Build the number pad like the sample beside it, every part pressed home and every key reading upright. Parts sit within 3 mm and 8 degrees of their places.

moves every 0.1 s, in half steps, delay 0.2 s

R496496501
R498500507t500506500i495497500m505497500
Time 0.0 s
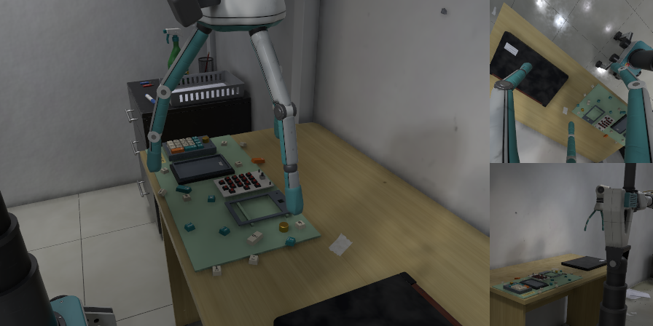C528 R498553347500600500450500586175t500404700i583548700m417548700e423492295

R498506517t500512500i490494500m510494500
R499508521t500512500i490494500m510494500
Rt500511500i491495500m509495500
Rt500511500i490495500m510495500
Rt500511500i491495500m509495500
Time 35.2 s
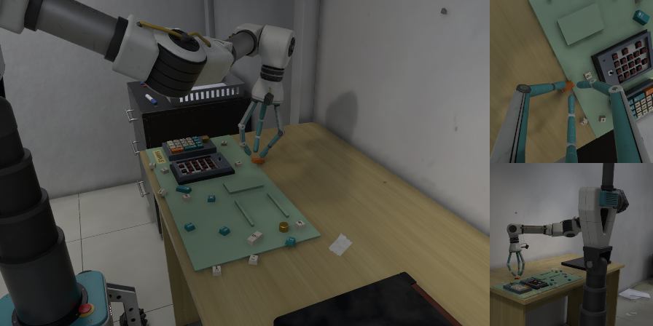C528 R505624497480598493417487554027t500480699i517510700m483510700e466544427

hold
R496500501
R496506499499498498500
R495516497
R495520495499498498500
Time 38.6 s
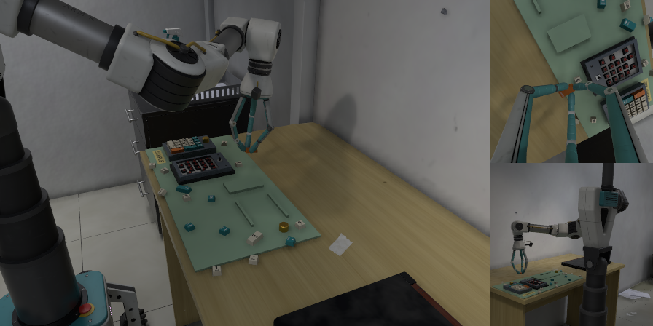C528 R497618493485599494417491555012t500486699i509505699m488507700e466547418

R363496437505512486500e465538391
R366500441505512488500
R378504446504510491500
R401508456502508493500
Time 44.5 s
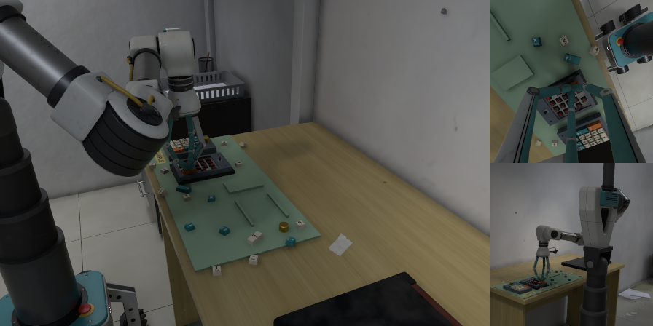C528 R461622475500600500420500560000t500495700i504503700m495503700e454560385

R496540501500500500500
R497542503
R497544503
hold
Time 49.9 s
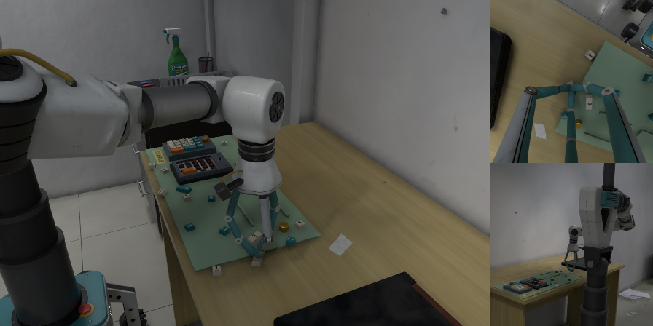C528 R503626396500600500470500595003t500492699i506504699m494504699e438530335

hold
hold
hold
R496504499
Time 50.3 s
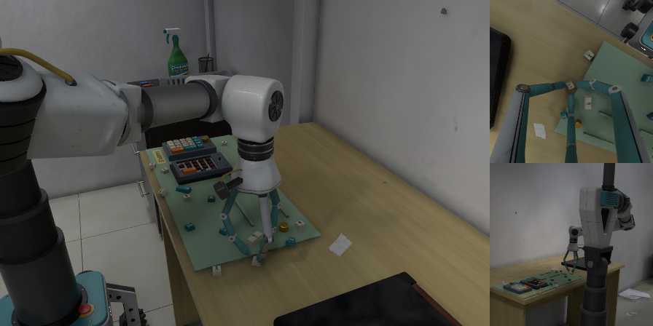C528 R502626397500600500470500595027t500480699i517510700m483510700e438530335

R493512498
R493518498
R496518499
R498512501
R501506502t500502500i497498500m503499500
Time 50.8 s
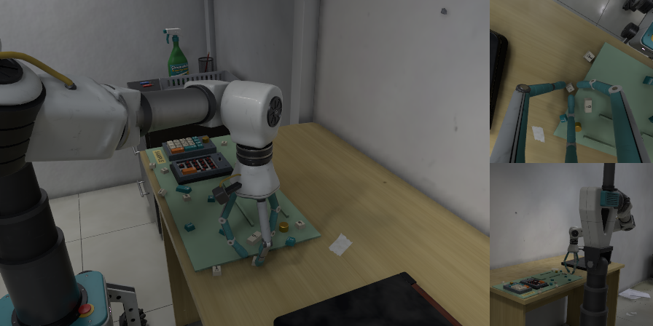C528 R502628396500600500470500595027t500480699i517510700m483510700e438531335

R499502502t500507500i496497500m505498500
Rt500509500i496497500m505498500
Rt500504500i495497500m505497500
Rt500499500i499500499m501498499
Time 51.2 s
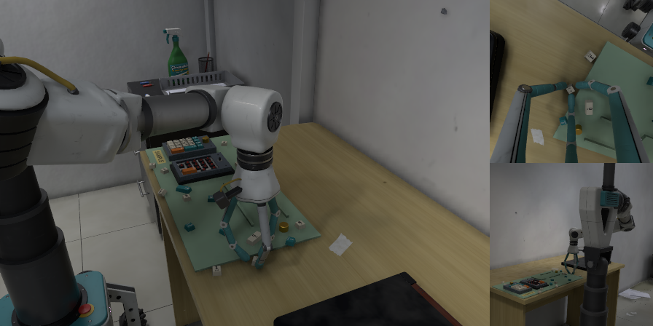C528 R502630396500600500470500595019t500485699i514508700m486508700e438532335

Rt500502499i495498498m506495497
R498494501t500504499m505496498
R498482501t500505499m504497499
R497468503
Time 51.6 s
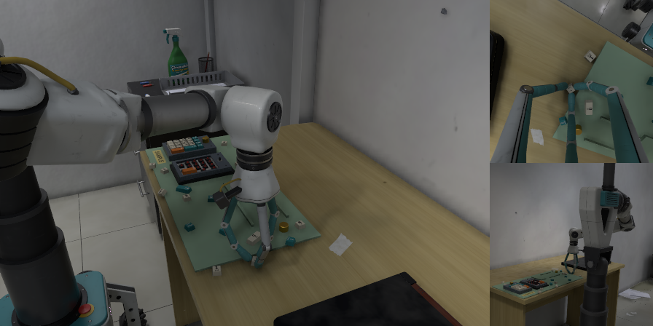C528 R502630396500600500470500595014t500486699i510506698m489507699e438532335

R493452512499502498500i498498500
R484444527499508498500
R467446556499518498500
R452456583498528499500
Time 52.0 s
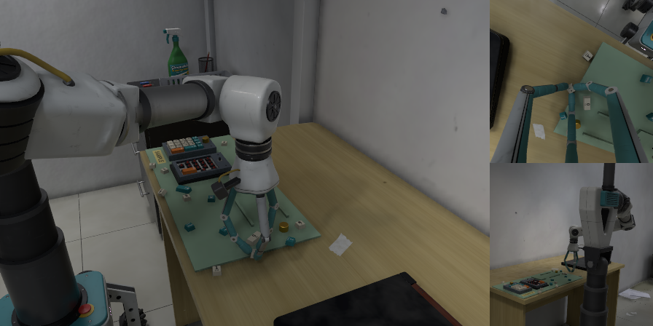C528 R502624397500600500470500595013t500487699i509506699m488508699e438530334

R436472610497536497500
R430484626497542495500i498498499m503495499
R425494636497544495500
R423496639498546492500
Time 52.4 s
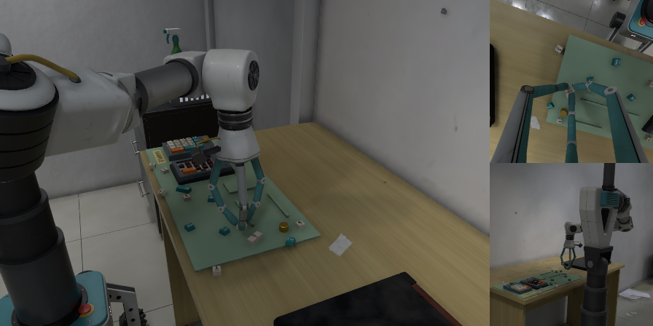C528 R494618412502600499487502599013t500487699i509506699m488508699e440533337

R421496639498546492500
R421498637498546492500
R421498639498546494500e524574614
R421498639500546494500e541542615
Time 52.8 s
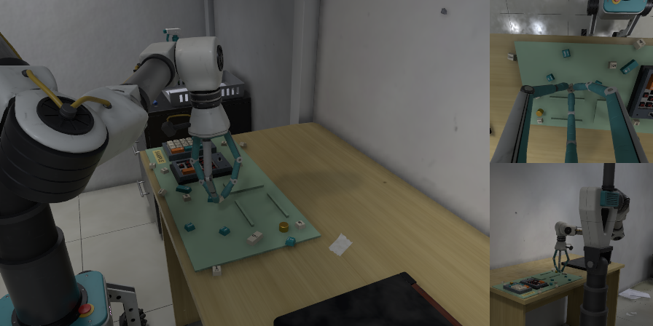C528 R481617436506600496514503599013t500486699i509506699m488507700e444548351

R423496639500546492500e558508617
R425498636500546492500e569486618
R430502624500542492500i499497499m504496498e565474617
R436506610500538494500e554472608
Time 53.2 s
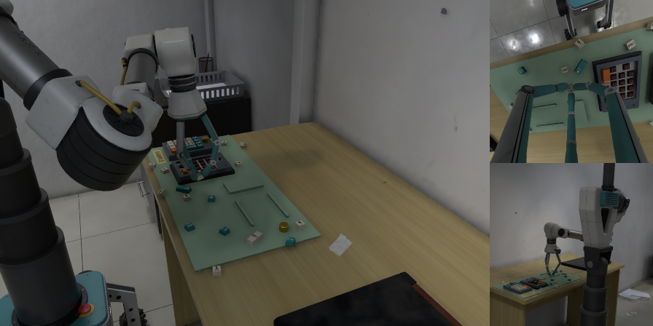C528 R468617460509599493541503591013t500486699i509506699m488507700e451557372

R453510581501528496500e532482582
R467512554501520498500e521486554
R483512527e514486523
R490508511e514484507
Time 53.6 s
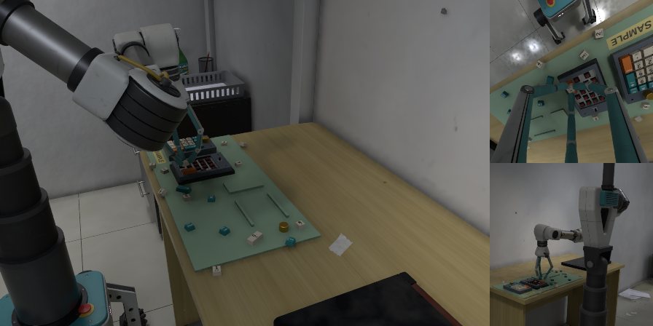C528 R458619477511599490559501581013t500486699i509505699m488507699e461554393

R497504503e510488497
hold
hold
hold
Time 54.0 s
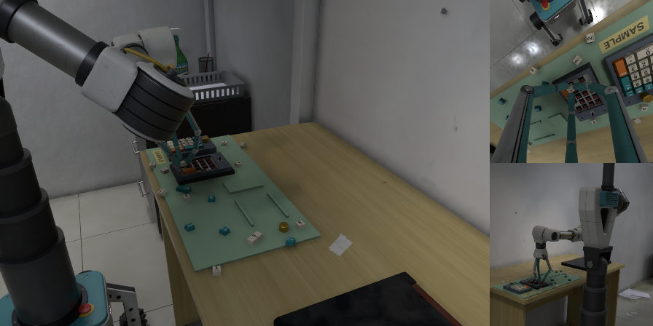C528 R456620480511599491562501579013t500486699i509505699m488507699e463552397

R498504501500506492500
R496512501500512485500
R494514502498510486500
R497512503
R499508502
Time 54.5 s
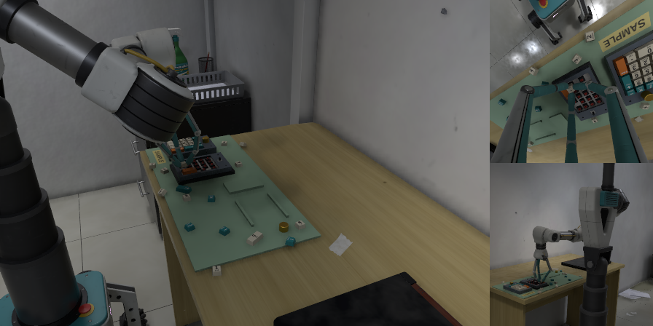C528 R457621480514599490564498577013t500486699i509505699m488507699e462552397

R500506500
hold
Ri498500500m502497500
R498500501t500501500i499500500m501499500
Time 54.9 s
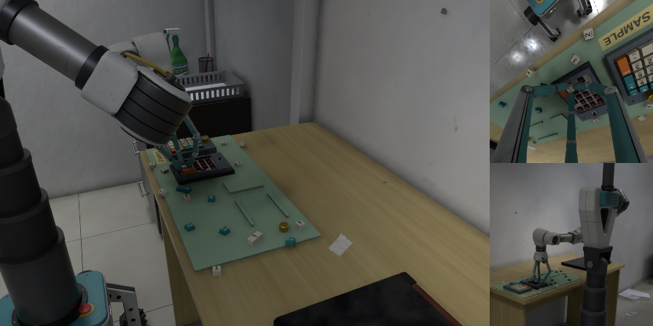C528 R457623480517598489565497576011t500487699i509504698m489506699e462554398

Rt500499500i501501500m499500500
Rt500498500i502501500m499501500
Rt500498500i503501500m498501500
R498500501t500497500i503501500m497501500
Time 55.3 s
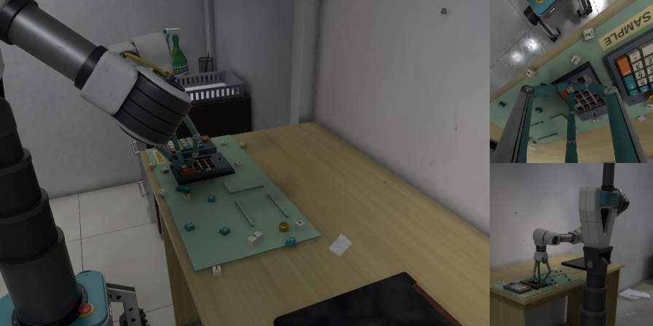C528 R457623480517598489565497576012t500486700i509504698m488507699e462554398

Rt500496500i503502500m496502500
Rt500496500m498501500
Rt500496500
hold
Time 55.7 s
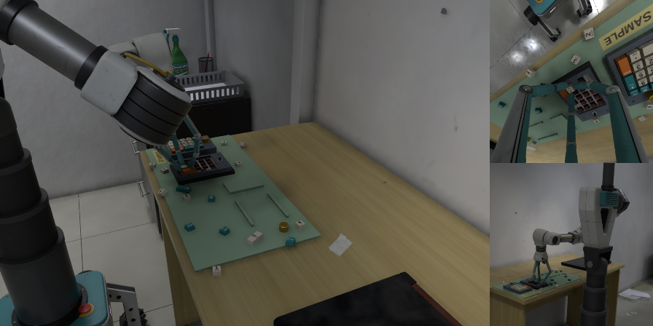C528 R457624480517598489565497576019t500484699i512506698m485508699e462554398

R498498501t500497501
R498494501
R498488501502500501500
R500482500506500507500t500499500
R506476498510500514500t500503500i500501501m502499500
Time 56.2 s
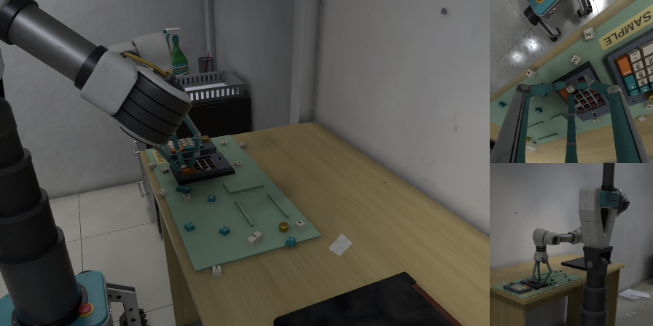C528 R457623480517598489565497576023t500479700i513507698m484509699e462554398

R515476494513502519500t500506500i498499501m504498500
R518480491514502521500i497499501m504498500
R516486491511500520500t500506500i496498500m504498500
R511490493508500514500t500506500i496498500m504498500
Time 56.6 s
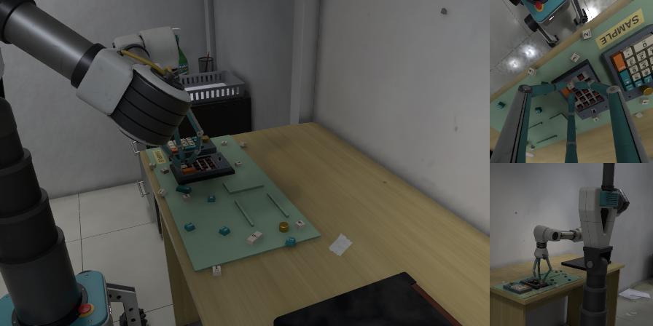C528 R458620479509600495566498575018t500484700i513507699m487508699e462552393

Rt500506500i496498500m504498500
R502496499503500503500t500506500i496498500m504498500
Rt500506500i496498500m504497500
Rt500506500i496498500m504497500
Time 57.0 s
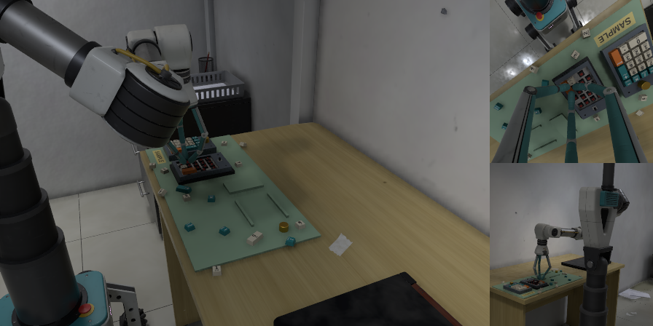C528 R460619478501600500566500575006t500491700i508504699m492505699e462550387

Ri496497500m504497500
Rt500505498i495497498m505497498
R496498501t500507497i493495497m507496497
R490502503
R481508505498500501500
R478512504
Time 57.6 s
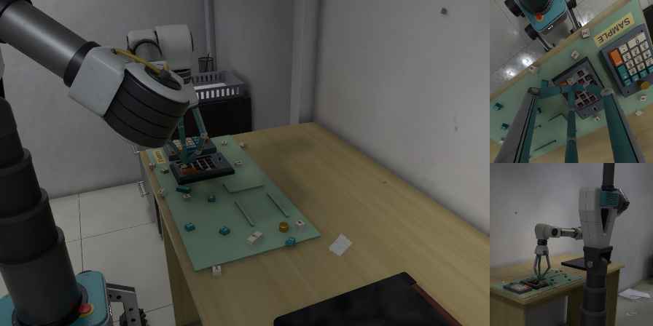C528 R460619478500600501566499575000t500495700i505504700m495504700e462549387

R485512504
R492512502
R497516503
R498520501
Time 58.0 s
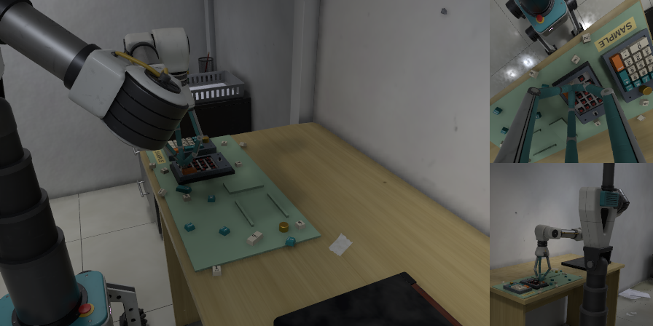C528 R457621479500600500566500575000t500496700i505504700m495504700e462551388

R498528501
R498536501
R498542501
R498544499
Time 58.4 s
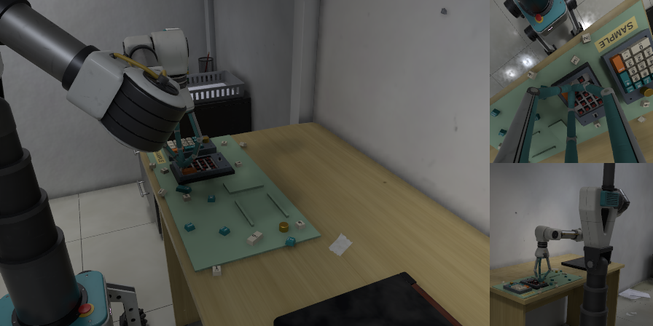C528 R457622479500600500566499575000t500495700i505503699m495503699e461552388

R498544499
hold
hold
R498524499
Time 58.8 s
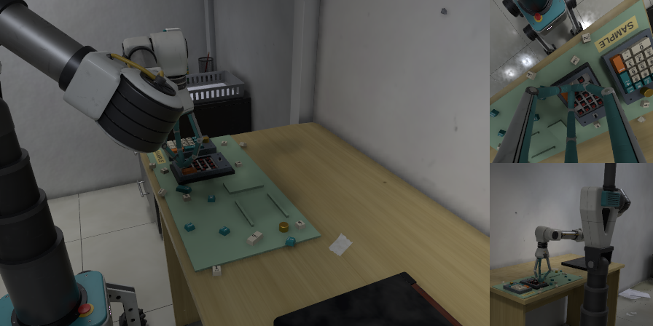C528 R457622479501600501566499575000t500495699i505502699m495503698e461552388

R498504499
R498492499t500501500i499499500m501499500e504490493
R499484498t500490500i508504500m492504500
R505480488500498500500t500482500i514508500m486508500
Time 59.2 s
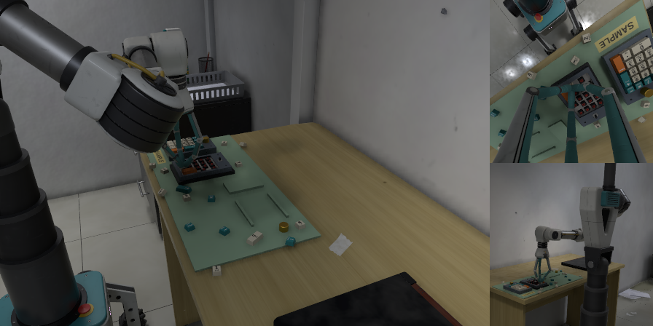C528 R457622479500600500566500575000t500495699i505503699m495503699e461552388

R514480476500494500500t500484500i514508500m487508500
R532484448500488500500
R550486422500482500500
R566488397500476500500
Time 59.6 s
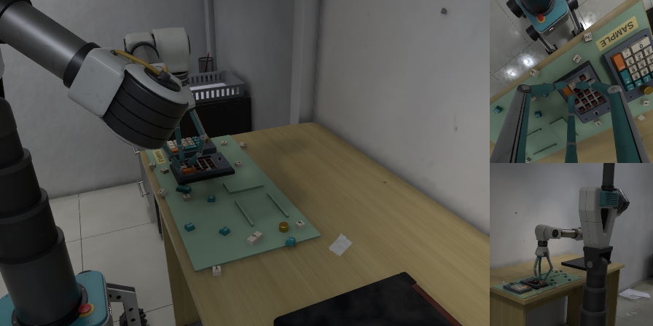C528 R458620477500600500565500576028t500479699i517510699m483510699e462550386

R576490382500472500500
R582494374500468500500
R586496371500468500500e473432391
R586498371500468500500e470434403
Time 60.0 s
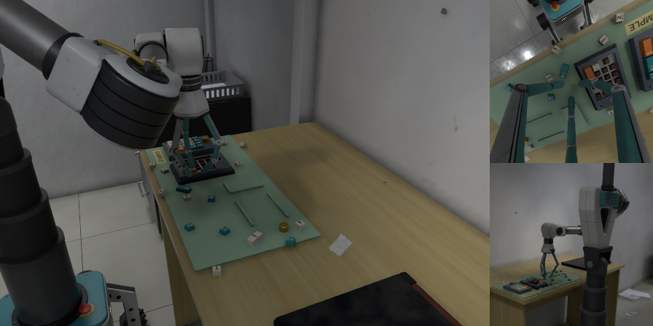C528 R469618461500600500555500584034t500477699i520512699m480512699e461542370

R586498371499468498500e466438412
R584498372499468498500e465444422
R582500374499468498500
R579506384500470500500
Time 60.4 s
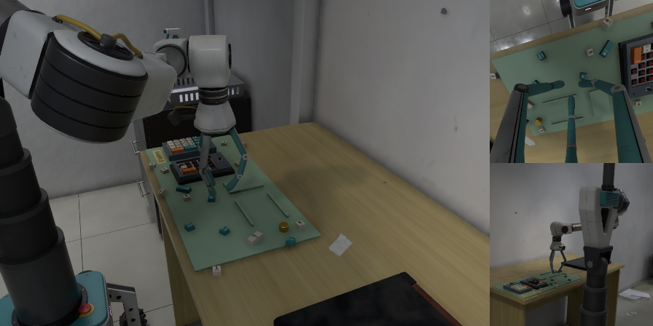C528 R484618439499600500538500593034t500477699i520512699m480512699e456531353

R568514397500474500500
R550520424500480500500
R532524450499488498500
R516522475
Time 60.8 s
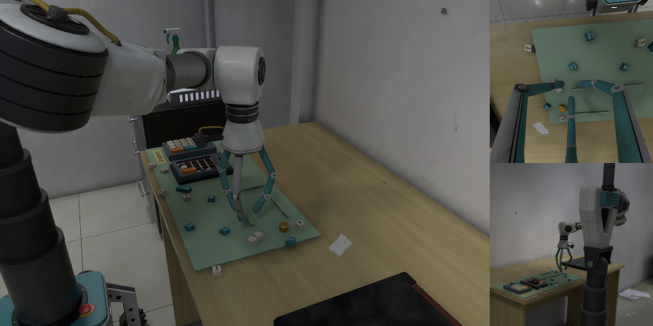C528 R498619418499600501520499598034t500477699i520512699m480512699e450524343

R506518490
hold
hold
hold
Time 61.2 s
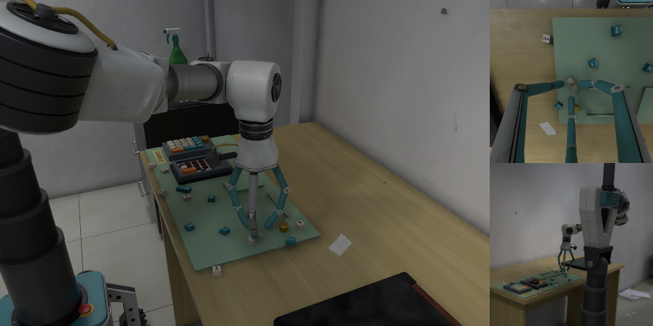C528 R503623411500600501515499599034t500477699i520512699m480512699e449523341

hold
R496506501
R496514499498500501500
R496518499
R496516501
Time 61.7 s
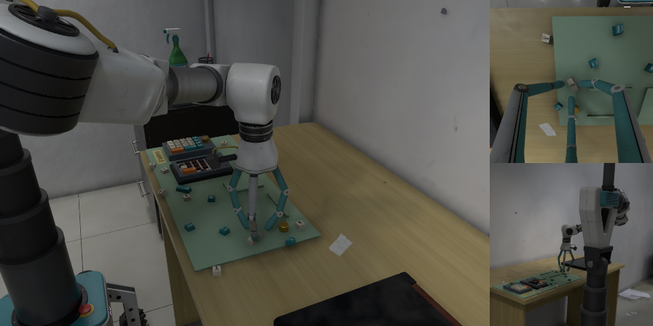C528 R503624411500600501515499599034t500477699i520512699m480512699e449524342

R497512503
R498508501t500502500i498499500m502499500
Rt500504500i496498500m503498500
Rt500504500m503498500
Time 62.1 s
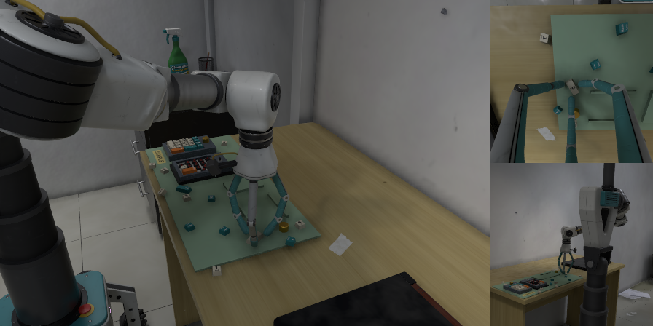C528 R503628411500600500515500599034t500477699i520512699m480512699e449525342

Rt500504500i496498500m503498500
Rt500504500i496498500m503498500
Rt500502499i497498499m503498499
R496496501t500503499i495497499m505497499
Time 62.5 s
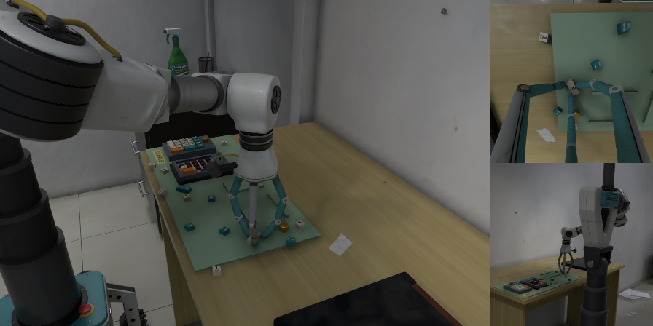C528 R503628411500600500515500599025t500481699i516510699m484510699e449526343

R496486501t500504499i495497498
R497472503499502498500m504499499
R492456510499508498500
R482448526500518500500i495497498
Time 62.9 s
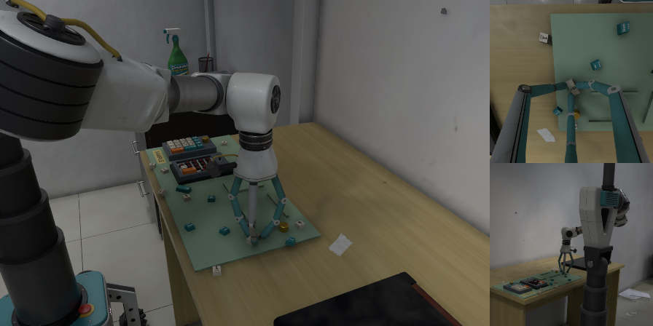C528 R503628411500600500515500599019t500484699i514508699m486507699e449525342

R466450551500538500500
R450460576500558500500
R435476598500576500500e521522532
R424486611500588500500i495496499e526534545
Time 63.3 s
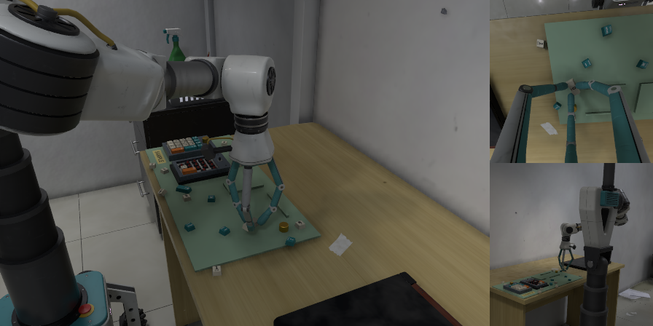C528 R500620415500600500525500597019t500485699i514509699m487507699e449524342

R421494621500596500500e530544558
R417496622501598502500
R417498624502598501500
R417496622502598499500m504501500
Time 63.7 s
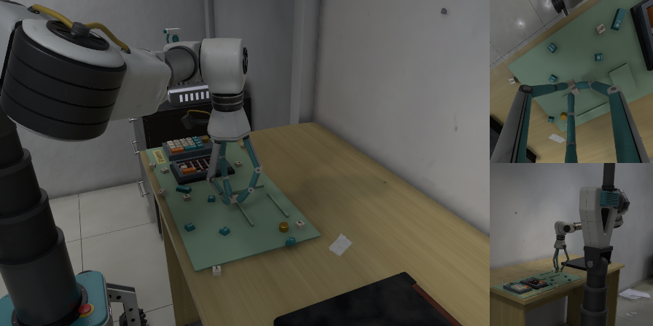C528 R488617433500600500568500573019t500485699i514508699m487507699e454529350

R417498624502600499500
R419496623500600500500i495497498m503499499
R417498622501600502500
R418498619500598500500e498570610
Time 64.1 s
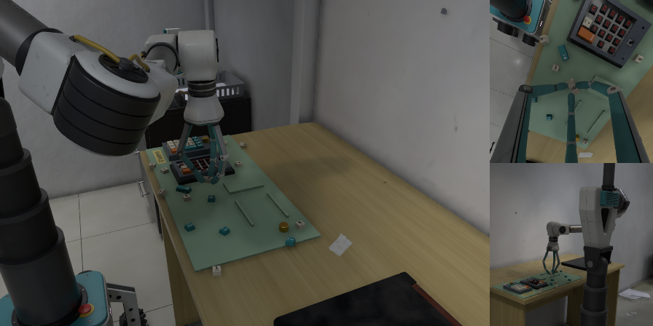C528 R474617454500600500597500523019t500485699i515508700m487508699e458541364

R424502611502590499500
R433506599502580499500
R449510574502560499500
R465512549500542500500
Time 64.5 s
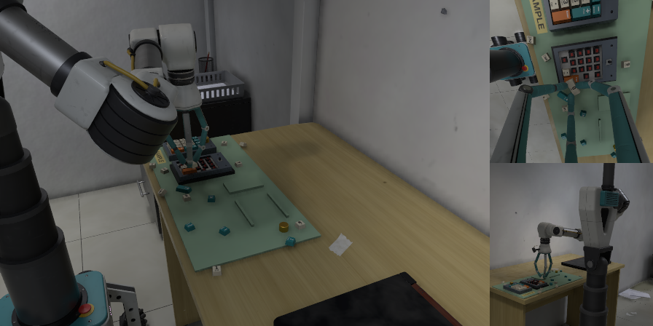C528 R461617475500600500594500465018t500485699i514508699m487507699e458554384

R480512524500522500500
R490508511
R497504503
hold
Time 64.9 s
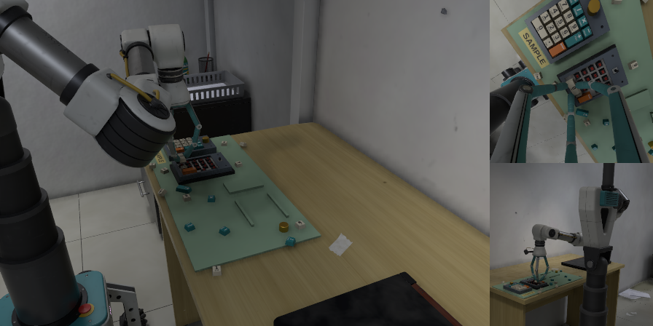C528 R454619485500600500580501439018t500485699i514508699m487507699e455561395

hold
hold
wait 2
R496504501497498497500
R496512501494496493500
